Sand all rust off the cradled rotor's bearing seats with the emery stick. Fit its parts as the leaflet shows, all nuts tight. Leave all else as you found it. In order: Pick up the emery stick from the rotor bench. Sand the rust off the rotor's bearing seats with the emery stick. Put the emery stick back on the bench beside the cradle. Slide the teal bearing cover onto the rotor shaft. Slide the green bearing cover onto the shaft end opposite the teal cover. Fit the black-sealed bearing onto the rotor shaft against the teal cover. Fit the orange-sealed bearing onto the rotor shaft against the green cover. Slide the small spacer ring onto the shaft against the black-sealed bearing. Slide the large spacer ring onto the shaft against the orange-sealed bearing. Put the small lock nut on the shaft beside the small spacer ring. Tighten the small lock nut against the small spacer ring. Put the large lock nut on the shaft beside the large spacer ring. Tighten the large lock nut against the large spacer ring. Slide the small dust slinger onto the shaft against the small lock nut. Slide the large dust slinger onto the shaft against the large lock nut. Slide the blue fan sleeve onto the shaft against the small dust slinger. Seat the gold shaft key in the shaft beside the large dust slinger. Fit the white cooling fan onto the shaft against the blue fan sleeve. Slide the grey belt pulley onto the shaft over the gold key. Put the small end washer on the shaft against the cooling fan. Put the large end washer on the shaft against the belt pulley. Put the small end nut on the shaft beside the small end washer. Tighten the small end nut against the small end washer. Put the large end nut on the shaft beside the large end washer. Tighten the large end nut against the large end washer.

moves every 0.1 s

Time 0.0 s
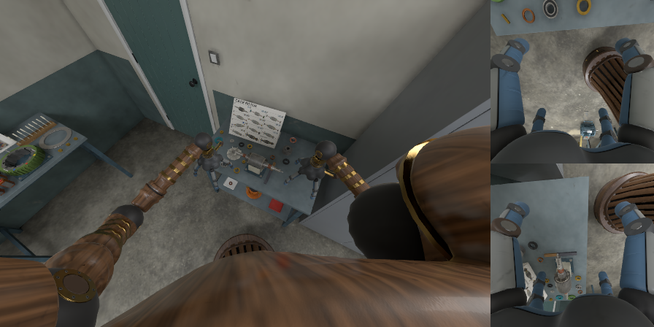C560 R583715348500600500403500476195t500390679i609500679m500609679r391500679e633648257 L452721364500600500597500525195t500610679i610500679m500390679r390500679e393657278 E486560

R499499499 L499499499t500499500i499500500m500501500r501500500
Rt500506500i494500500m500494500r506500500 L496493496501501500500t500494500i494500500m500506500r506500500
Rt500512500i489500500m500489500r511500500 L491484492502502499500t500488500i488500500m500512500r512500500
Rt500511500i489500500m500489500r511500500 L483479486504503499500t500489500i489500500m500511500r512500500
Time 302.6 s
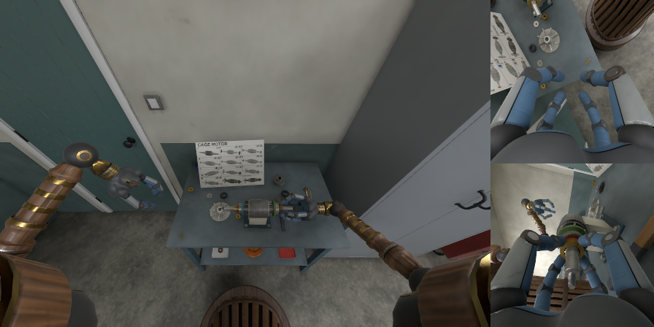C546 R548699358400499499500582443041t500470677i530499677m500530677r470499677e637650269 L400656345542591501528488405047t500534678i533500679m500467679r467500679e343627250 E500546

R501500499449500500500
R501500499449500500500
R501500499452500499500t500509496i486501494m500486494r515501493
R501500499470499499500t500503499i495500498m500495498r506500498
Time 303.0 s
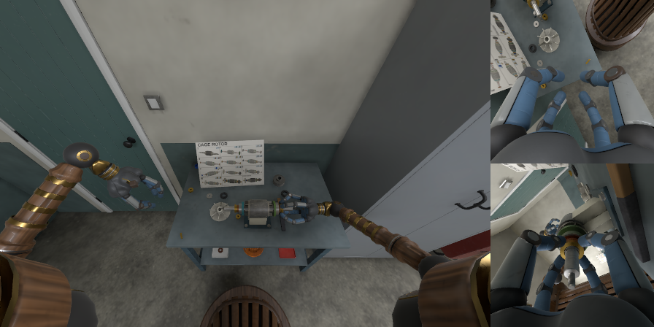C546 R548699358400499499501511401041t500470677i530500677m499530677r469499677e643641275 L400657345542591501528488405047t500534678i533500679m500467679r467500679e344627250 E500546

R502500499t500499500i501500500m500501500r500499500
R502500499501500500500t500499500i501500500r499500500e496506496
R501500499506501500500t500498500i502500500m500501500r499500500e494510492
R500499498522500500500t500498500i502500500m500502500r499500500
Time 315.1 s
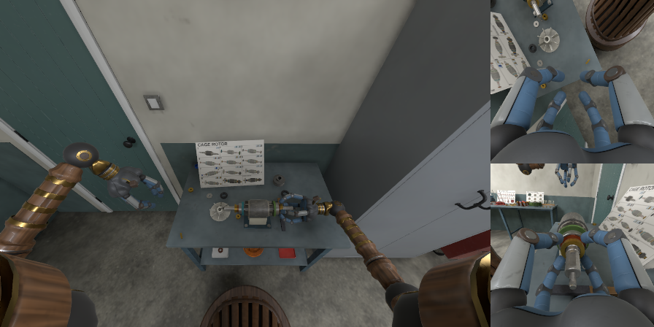C546 R548699357400500499499568573055t500462679i538499679m502538679r463501679e622664260 L400656345542591501528488405047t500534678i533500679m500467679r467500679e344627250 E500546

hold
R501499499i500501500
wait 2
Rt500504500i496500500m500496500r504500500
Rt500509500i490500500m500490500r509500500
Rt500502499i497500499m500497499r502500499
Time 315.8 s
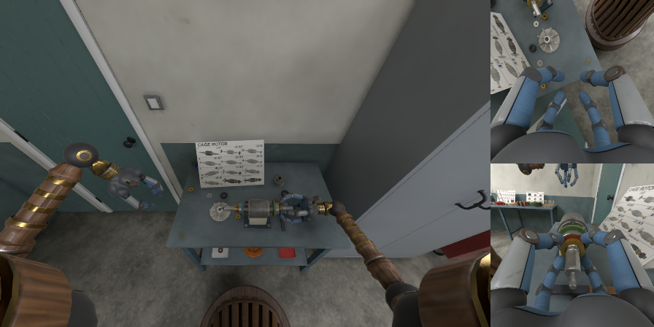C546 R548699357400500499499568573049t500466679i535500679m500535679r465500679e622663260 L400656345542591501528488405047t500534678i533500679m500467679r467500679e344627250 E500546

Rt500506497i491500496m500491496r509500496
Rt500510495i484500492m500485493r515500493
Rt500516494i477500489m500478490r522500490
R501499499498500500500r519500492
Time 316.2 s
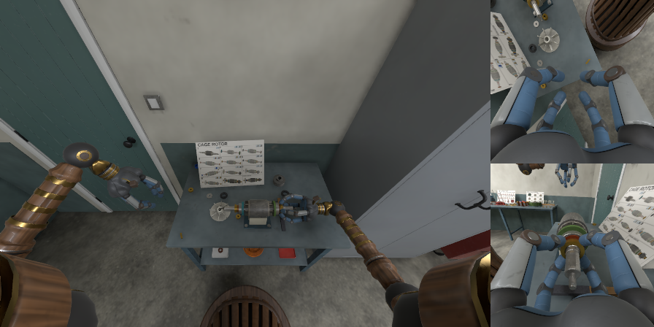C546 R548699357400500499499568573041t500470677i531500678m500530677r471500677e622663260 L401656345542591501528488405047t500534679i533500679m500467679r467500679e344627250 E500546

R502499499491500500500t500513494
R502500499485500500500e507494504
R502500500482501500500i478502490m498480490r518498491
R502499500481501500500i478504490r518496492
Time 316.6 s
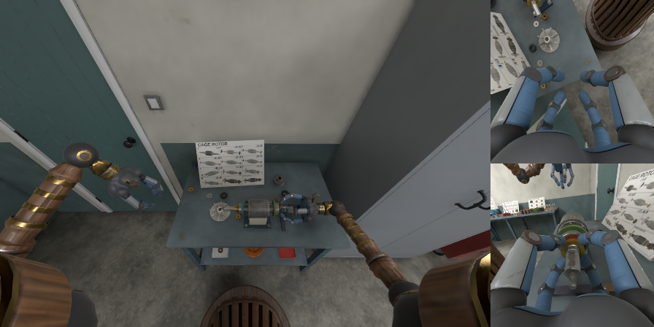C546 R548699357400500499499581559040t500469678i531496678m504530677r472504677e625662261 L401656345542591501528488405047t500534678i533500679m500467679r467500679e344627250 E500546

R502499499480500500500i478507490m494481491r517494492
R502500500482500500500i479509490m492481491r517491492e508493505
R502500499489500500500t500514493i480511490m489480490r518488491
Rt500510496i486507494m495486494r514492494
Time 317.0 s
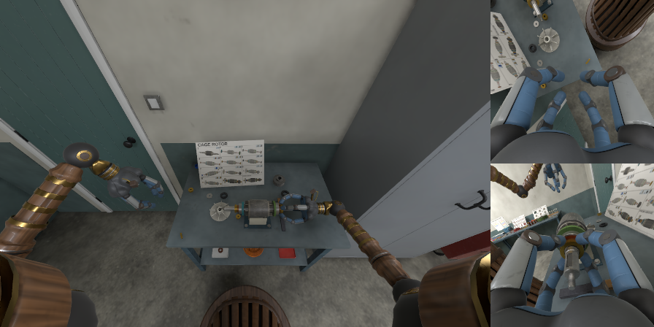C546 R548699358400500498499591541040t500469678i529493678m507529677r471508677e627660262 L401657345542591501528488405047t500534679i533500679m500467679r467500679e344627250 E500546

R502500498500501500500t500503499i496503499m498496499r504497499
R502500498501501500500t500499500i501500500m500501500r500499500
Rt500499500i502501500m499502500r499499500
Rt500498499i502501499m499502499r498499499
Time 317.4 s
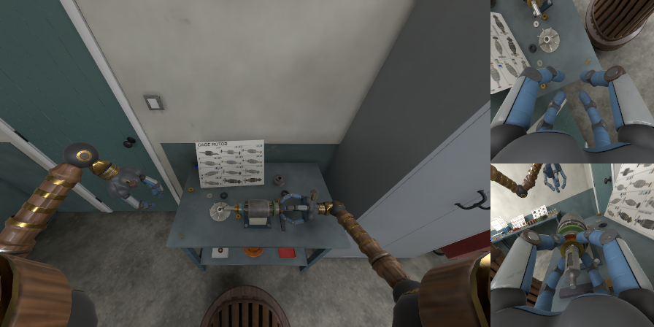C546 R548699358400500499500591542043t500468679i531492678m508531678r470508678e627660262 L400656345542591501528488405047t500534678i533500679m500467679r467500679e344627250 E500546

R501500499500500500500t500498499i502501499m499502499r498499499
Rt500496500i504501500m499504500r496500500
Rt500497500
Rt500499500i503501500r496499500
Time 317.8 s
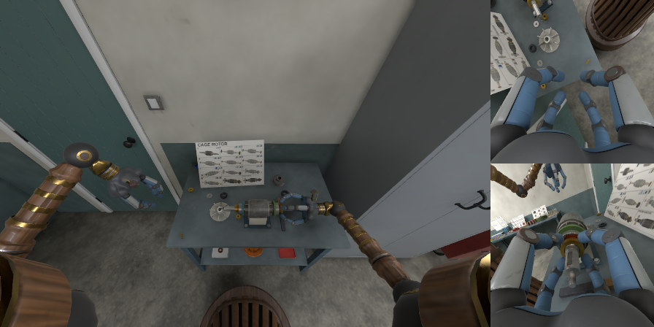C546 R548699357400500499500591542051t500464678i536494678m506535677r466508677e627660262 L400656345542591501528488405047t500534678i533500679m500467679r467500679e344627250 E500546

Rt500499501i502503501m497502501r497496501
Ri502505501m495502501r497494501
Rm495502501r498495501
Rt500499500i501503500r498497501
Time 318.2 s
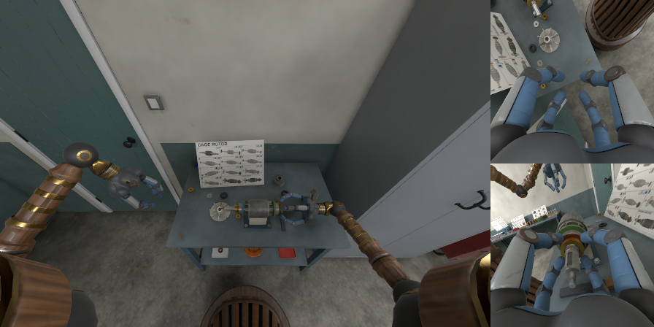C546 R548699357400500499500591542054t500463679i538498679m502537678r463502678e627660262 L400656345542591501528488405047t500534678i533500679m500467679r467500679e344627250 E500546

Rt500497500i503502500m499504501r496498501 L503500500
Rm499504500 L509505506499498501500
L517512513497496503500
R504500499t500499500 L526518521496495505500
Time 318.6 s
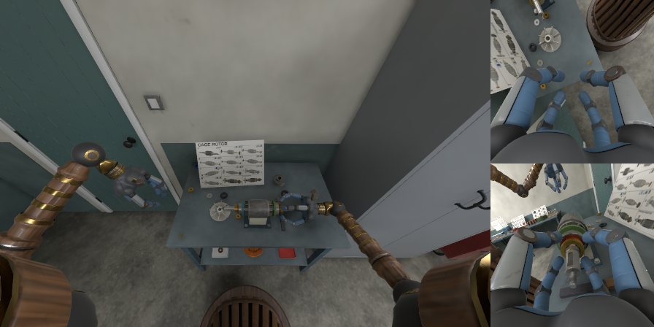C546 R548699358400500499500591542061t500460679i540500679m500540679r460500679e627660262 L404659348541591500531486406047t500534679i533500679m500467679r467500679e344627255 E500546

R511500500 L532522526495494506500
R524499500 L535524527495493506500e510500543
R536499499 L535524526496492507500
R542499498 L534525525497492507500
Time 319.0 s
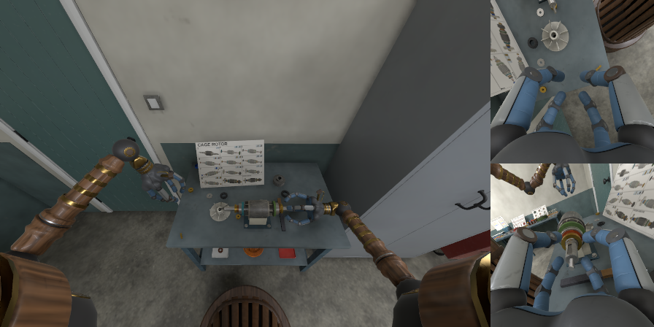C546 R558699357400500499500591542062t500459679i541500679m500541679r459500679e629658262 L418670360532595496542482411047t500534679i533500679m500467679r467500679e349628272 E500546

R539498498t500504500i497500500m500497500r504500500e513488508 L534526525498493507500
R530492497500499496500t500506500i495500500m500496500r506500500e517485503 L533527525498493507500
R520486496501499490500i495500500m500496500r506500500e521482494 L533527524498493507500
R510478495501499486500t500503500i495500500m500495500 L533527523499493507500
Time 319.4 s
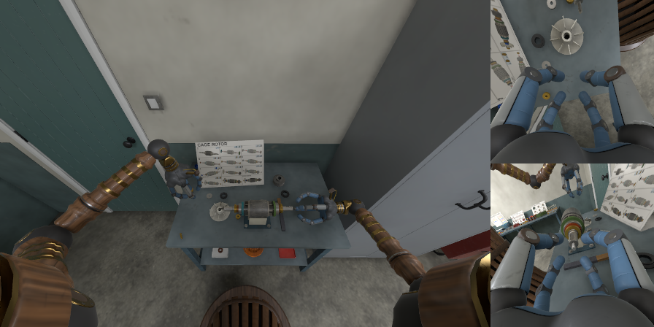C546 R570698357400504499504591542055t500464679i537500679m500538679r463500679e636652261 L430681370524597494552482416047t500534679i533500679m500467679r467500679e357629290 E500546

R503473494501499483500t500502499i497500499m500497499r504500498 L533526523500493507500
R501471493501499481500t500506498i492500497m500492497r509500496 L535526523501493507500
R502472493501498481500t500501500i499500500m500499500r502500500 L536525523502493507500e532502535
R506472494502498482500t500499501i501500501m500500501r498500501 L537524523503493507500e533501534
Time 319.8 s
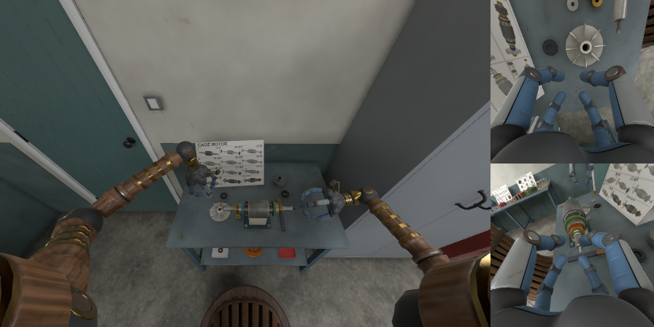C546 R572686354406534497529585544043t500469678i531500677m500532677r471500677e649640255 L446694382513599494563487423047t500534679i533500679m500467679r467500679e371631306 E500546

R510473494502499482500 L537524522504494508500e535502532
R517474494501499482500e527457500 L536526521504494508500e538503529
R523474494501499482500e526454502 L532526518504495507500e536504524
R525474494501499482500e523454501 L522523512504497504500e526505515
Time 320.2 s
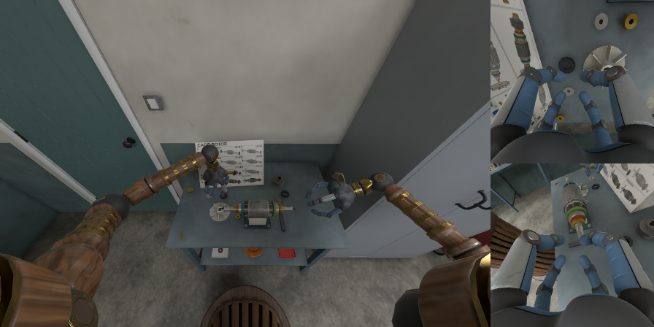C546 R580676352419559497551573546047t500467679i533500679m500534679r467500679e660621253 L461706391502600498570497429047t500534679i533500679m500467679r467500679e386632319 E500546

R524473493501500482500e520454501 L511518506503498502500
R522472493501500482500 L502509502
R520473492501500482500
R519473491500501482500
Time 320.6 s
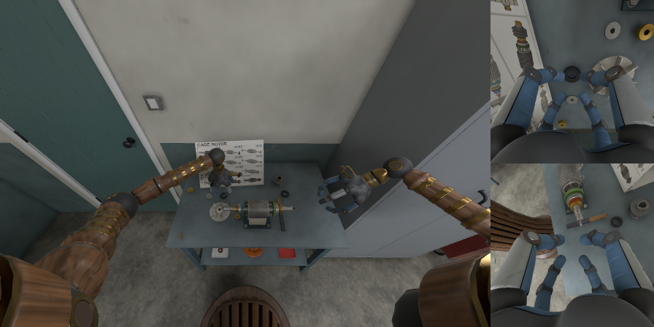C546 R590667350435576498567558547047t500467679i533500679m500534679r467500679e668601252 L464711393500600500572500430047t500534679i533500679m500467679r467500679e390633320 E500546

R518473492500502482500
R513479493500501486500
R508485495500500490500e504472505
R504492497
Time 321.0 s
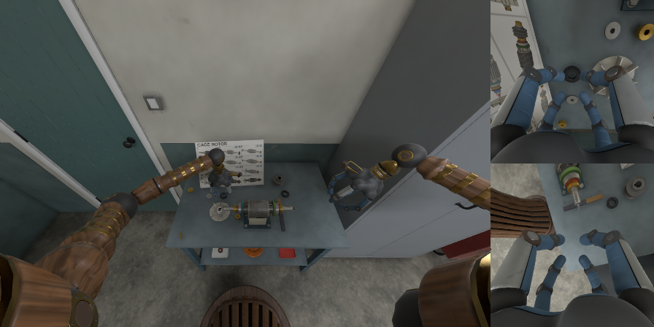C546 R598657347457590499580539546047t500467679i533500679m500534679r467500679e671584252 L464711394500600500571500430047t500534679i533500679m500467679r467500679e390634320 E500546

hold
hold
hold
hold
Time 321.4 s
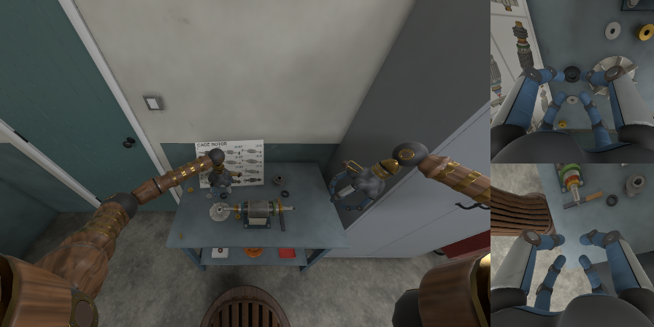C546 R599656347457590499580538546047t500467679i533500679m500534679r467500679e671583252 L464711393500600500571500430047t500534679i533500679m500467679r467500679e389634320 E500546

hold
R498499499 L498499499
R497499499 L497499499
hold
hold
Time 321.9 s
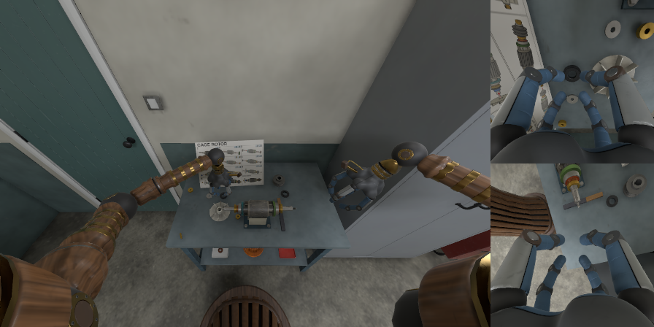C546 R598656347457590499580538546047t500467679i533500679m500534679r467500679e671583253 L464711393500600500571500430047t500534679i533500679m500467679r467500679e389634320 E500546

hold
L499510499
L499521499
L499525499
L499522500
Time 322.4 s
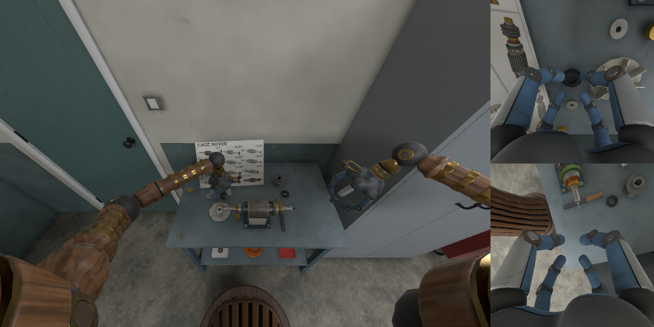C546 R598656347457590499580538546047t500467679i533500679m500534679r467500679e671583253 L464718394500600500571500430047t500534679i533500679m500467679r467500679e391637319 E500546

L499515499e505503500
L499507499
L499501499
hold
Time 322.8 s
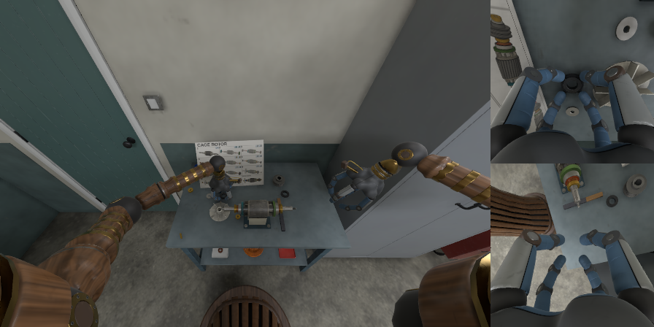C546 R598657347457590499580538546047t500467679i533500679m500534679r467500679e671583253 L464723393500600500571500430047t500534679i533500679m500467679r467500679e392638318 E500546

hold
Lt500498500i498500500m500503500r503500500
Lt500492500i492500500m500509500r508500500
Lt500489500i489500500m500512500r512500500
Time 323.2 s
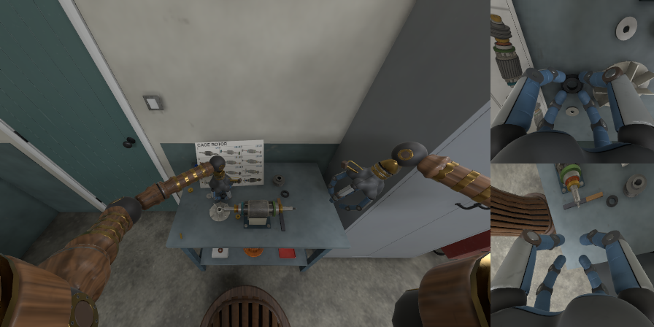C546 R598657347457590499580538546047t500467679i533500679m500534679r467500679e671583253 L464723394500600500571500430039t500530679i530500679m500471680r471500679e392638318 E500546

Lt500489500i488500500m500512500r512500500
Lt500499498i497500497m500504497r504500497
Lt500498496i494500495m500507494r506500494
hold
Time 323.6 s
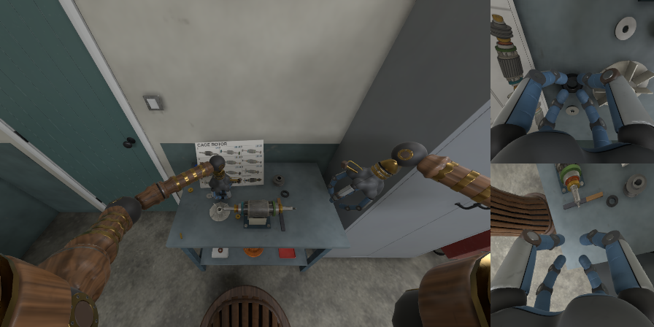C546 R598657347457590499580538546047t500467679i533500679m500534679r467500679e671583253 L464722394500600500571500430031t500526677i526500678m500475678r475501678e392638319 E500546

L499501499i495500497m500505497r505500497
L499498499t500498499i494500497m500506497r506499497
L499496498t500497499r507499497
L499494499t500499500i495499498m500504498r505499498
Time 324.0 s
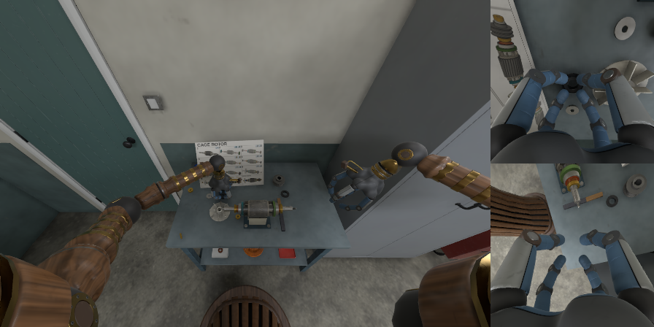C546 R598657347457590499580538546047t500467679i533500679m500534679r467500679e671583253 L464722393500600500571500430029t500525676i526501677m500476677r475501677e392637318 E500546

L499492499i497499498m500503498r504499498
L500490499t500501500m500502499
L500488499
L499488499
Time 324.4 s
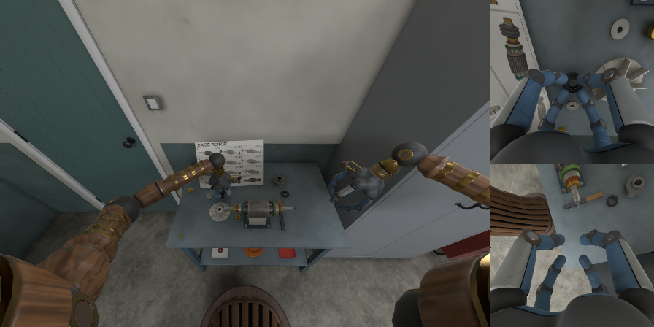C546 R598657347457590499580538546047t500467679i533500679m500534679r467500679e671583253 L464718394500600500571500430029t500526676i526501677m500477676r475500677e391637319 E500546

L499492499
L499497499t500499500i495499498m500503499r505500498
Li494499498r506500498
Lt500498499i493499497m500505498r507500497
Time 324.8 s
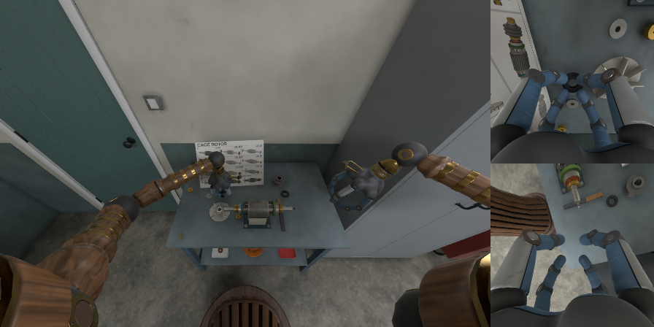C546 R598657347457590499580538546047t500467679i533500679m500534679r467500679e671583253 L464716394500600500571500430028t500525676i526501677m500477676r475501677e391636319 E500546

L499498498500500499500t500501500i497499498m500501499r504499498
L498491497500500497500t500501500i496499498m500502499
L496485494500500493500t500500501i495499498m500503499r505499498e487499493
L494484490500500488500t500498500i494499498m500504498r506499497
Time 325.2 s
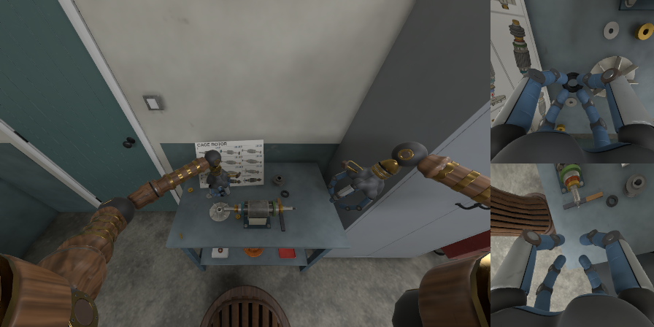C546 R598657347457590499580538546047t500467679i533500679m500534679r467500679e671583252 L463712392505600500571497430028t500525676i527501677m500477676r475501677e387636317 E500546

L492486487500500484500i493499497r507499497
L491489487500500482500t500499499
L492492487500500482500
L493494486499500482500
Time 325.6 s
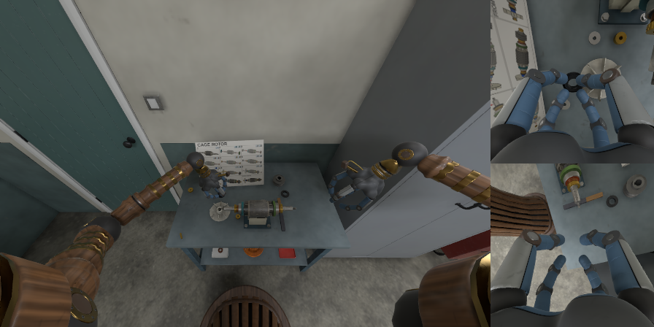C546 R599656347457590499580538546047t500467679i533500679m500534679r467500679e672583253 L461707386533594501568477430026t500524676i526501677m500478676r475501677e379643302 E500546

L493495486499500482500e490516468
L492495487500500482500
L493495486500500482500
L494495484500500482500
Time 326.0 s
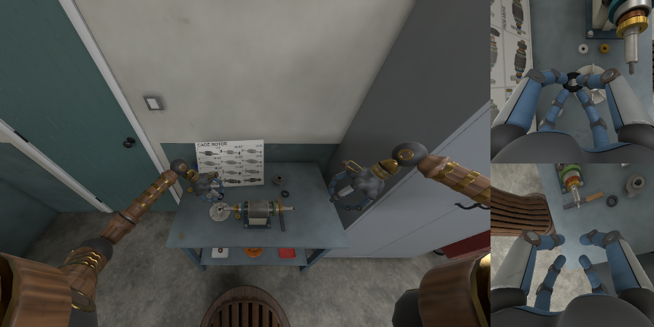C546 R599656347457590499580538546047t500467679i533500679m500534679r467500679e672583253 L460704381557582501559460430026t500524676i526501677m500478676r475501677e375651287 E500546

L494495484499500482500
L494495484499500482500
L495495483500500482500e507516474
L496496482500500482500
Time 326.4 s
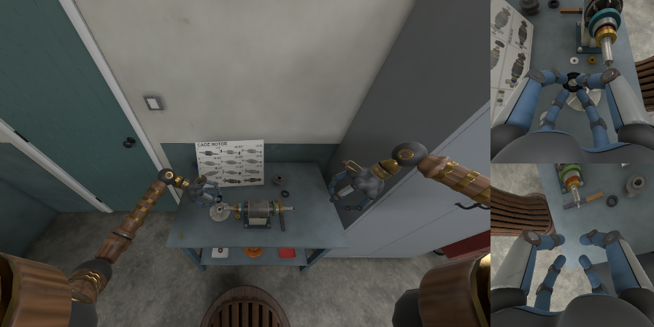C546 R599656347457590499580538546047t500467679i533500679m500534679r467500679e672583253 L458701374577564502547446430026t500524676i526501677m500478676r475501677e378659273 E500546

L496496482499500482500
L497496483499501482500
L497498484499501482500
L497499483500501482500
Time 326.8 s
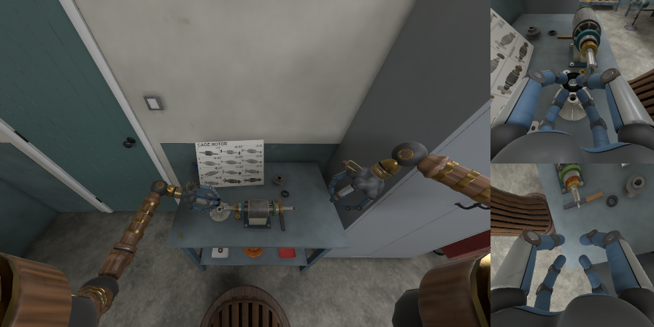C546 R599656347457590499580538546047t500467679i533500679m500534679r467500679e672583253 L458700367591541502530435430026t500524676i526501677m500478676r475501677e385666263 E500546

L497499484500500482500
L497500485500500483500e516509490
L498502485500501483500e514508494
R499499499 L499503484500501482500e516508496
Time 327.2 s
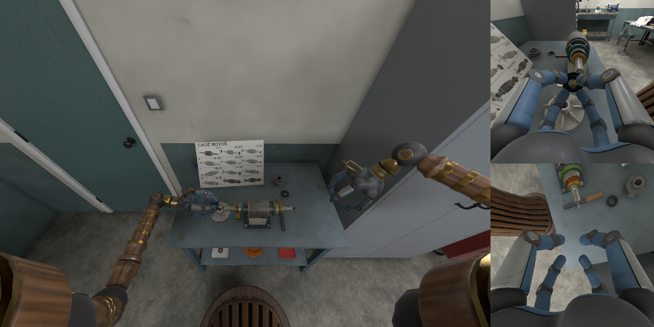C546 R599657347457590499580538546047t500467679i533500679m500534679r467500679e672583253 L457699361599516502513430429026t500524676i526501677m500478676r475501677e393672257 E500546

L501503485500501483500e518508497
L503501490500501488500
L504500494499501494500
L503500497
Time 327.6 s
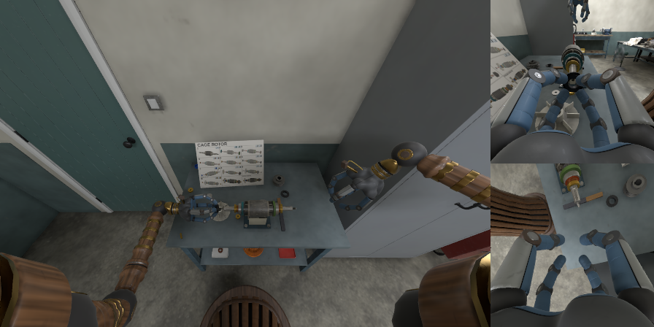C546 R599657347457590499580538546047t500467679i533500679m500534679r467500679e672583253 L459699357600500501501429430026t500524676i526501677m500478676r475501677e399675255 E500546

L501500498500500499500
hold
hold
hold
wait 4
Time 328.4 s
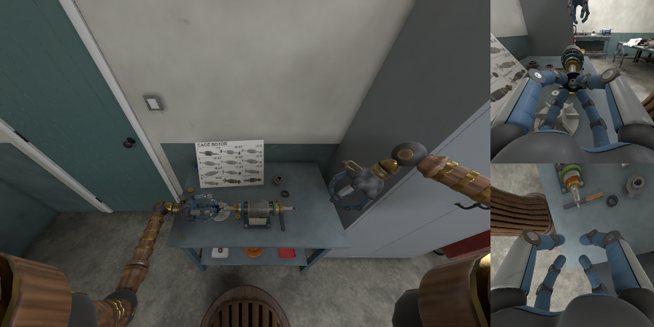C546 R599657347457590499580538546047t500467679i533500679m500534679r467500679e672583253 L459699357600500502501429429026t500524676i526501677m500478676r475501677e400675255 E500546

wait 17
L509500499
L519500499
L518499499500501500500
L512499499
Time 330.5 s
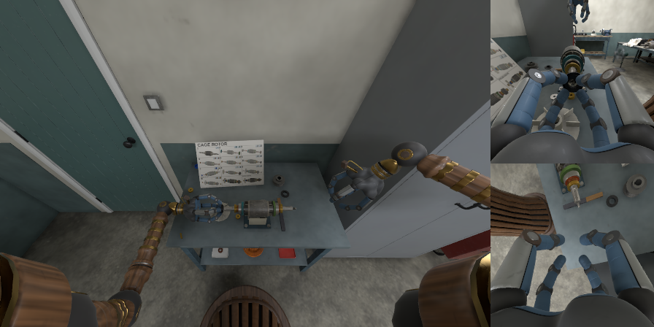C546 R599657347457590499580538546047t500467679i533500679m500534679r467500679e672583253 L465699357600500501501429429026t500524676i526501677m500478676r475501677e403676255 E500546

L512500499
L517500499e506503499
L520499499e507503499
L520499498e509503499
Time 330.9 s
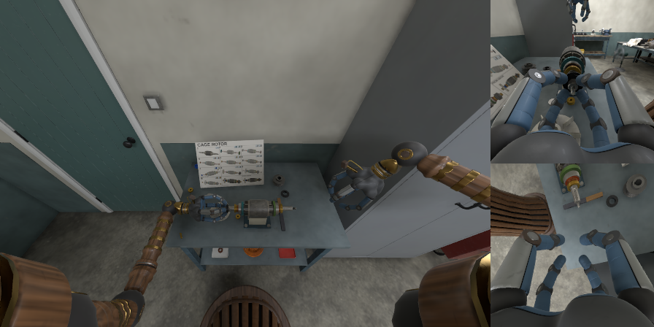C546 R599656347457590499580538546047t500467679i533500679m500534679r467500679e672583253 L473699357600500501501429430026t500524676i526501677m500478676r475501677e406677255 E500546

L514499499
L507499499m500504498
L504499498
L504500498
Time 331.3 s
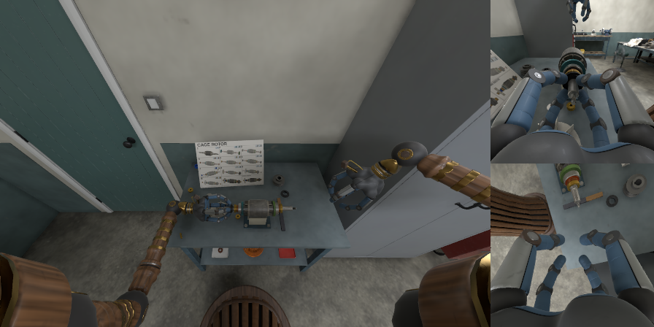C546 R598656347457590499580538546047t500467679i533500679m500534679r467500679e671583253 L477699357600500501501429429026t500524676i526500677m500478676r475500677e408678255 E500546

L503500498
L503499499
L504499499
L505499498
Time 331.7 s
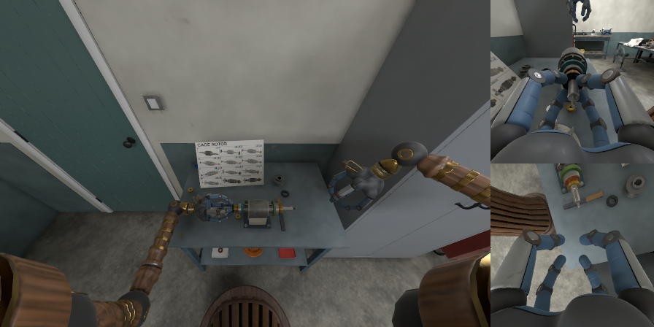C546 R598656347457590499580538546047t500467679i533500679m500534679r467500679e672583253 L479699357600500501501429429026t500524676i527500677m500478676r475500677e409678255 E500546

L504499498
hold
hold
hold
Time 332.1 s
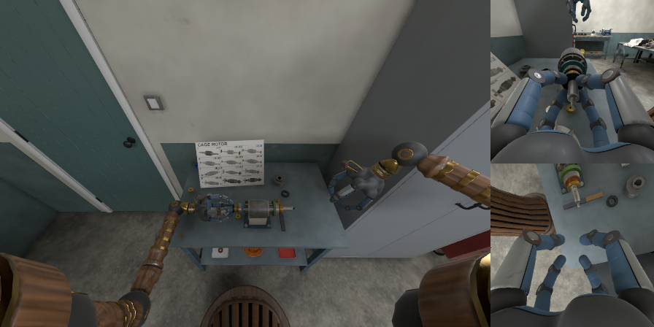C546 R599656347457590499580538546047t500467679i533500679m500534679r467500679e672583253 L480699357600500501500429429026t500523675i527500677m500478676r475500677e410678255 E500546

R494506507501500498500 Lt500502501i494500497m500503498r505500497
R486515516501500495500 Lt500505502i499500499m500497500r499500499
R479523526501499493500 L500499499t500510504i505501501m500491502r493500501
R475528532502498492500 L498499499t500511504i507501502m500489503r491500502
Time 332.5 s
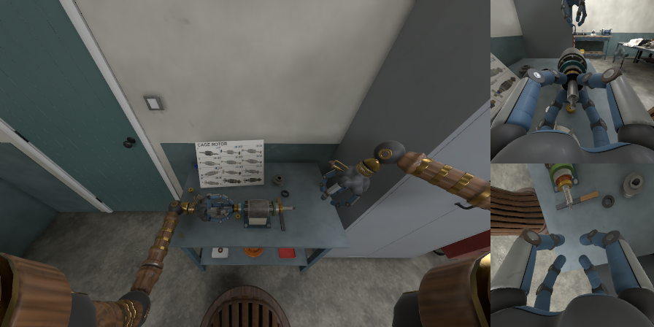C546 R592664356464593500582532548047t500467679i533500679m500534679r467500679e670585264 L479699357600500500500429429037t500529677i529500678m500472677r472500677e409678255 E500546

R473530534502499491500e486504556 L495500499t500510503i507500502
R473530533502499491500e482503557 L490499499t500503501i504500501
R472530533502499491500 L481499498
R472530534501499490500 L474499498
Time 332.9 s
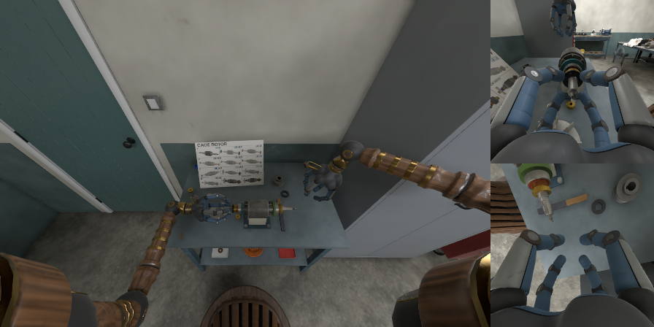C546 R581679371476597500584520550047t500467679i533500679m500534679r467500679e662588288 L474700357600500501501429429048t500534679i534500679m500466679r466500679e408678254 E500546

R473531534501500490500 L471500499
R473532533501500491500e467510552 L470499499500500501500e481494503
R474532533501499491500e464510550 L468492499500500504500e476492500
R474533532501499491500e460513548 L465485499499500509500
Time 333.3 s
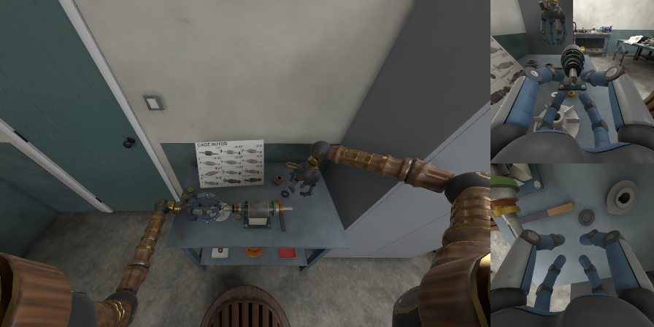C546 R572692384488599500586511550047t500467679i533500679m500534679r467500679e648592310 L463698357600503501503429430048t500534679i534500679m500466679r466500679e401675254 E500546

R475535531501500491500e458517543 L464478498499500513500
R478535528501500492500e458517538 L464473498499500516500
R485530519501500495500e468515526 L466471499498500518500
R492522510501500497500 L468471499498500518500
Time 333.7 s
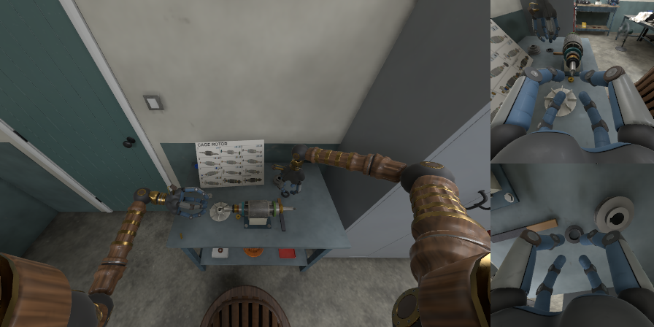C546 R563708396499600499586501551047t500467679i533500679m500534679r467500679e632598325 L446687356595530501522430432048t500534679i534500679m500466679r466500679e386668251 E500546

R498512503 L469471497499500518500
R500503500 L468471496500500518500
R501499499 L466472494500500518500
R500499499501500500500 L464473494500500518500
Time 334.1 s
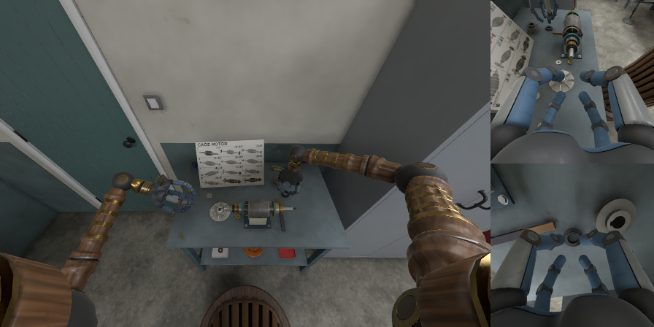C546 R563710397500600500586500551047t500467679i533500679m500534679r467500679e630600327 L432677355585552501539437433048t500534679i534500679m500466679r466500679e370658252 E500546

L464474493500500518500e464466504
L465474492500500518500
L465474490500500518500
L466475487500500518500
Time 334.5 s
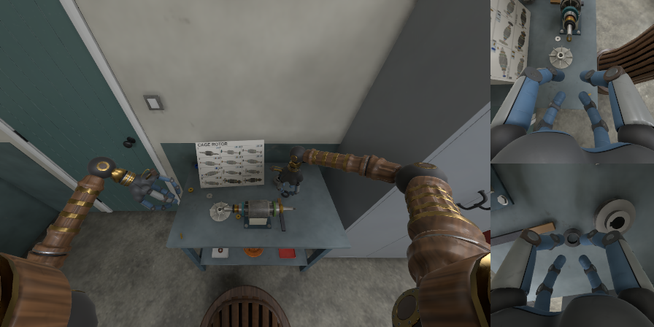C546 R563710397500600500586500551047t500467679i533500679m500534679r467500679e630600327 L416667352567574501555450433048t500534679i534500679m500466679r466500679e356644251 E500546

L468475485500500518500
L470476485500499518500e475465499
L476481487499500514500e479468500
L483486490499500510500e482470500
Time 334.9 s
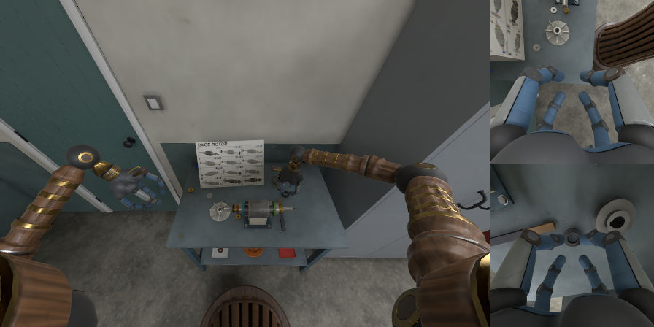C546 R563710397500600500586500551047t500467679i533500679m500534679r467500679e630601327 L401658346545589501567467434048t500534679i534500679m500466679r466500679e345630249 E500546

R501500499 L491493494e488480501
L498497497500501502500e495492503
hold
L501499499500500500500
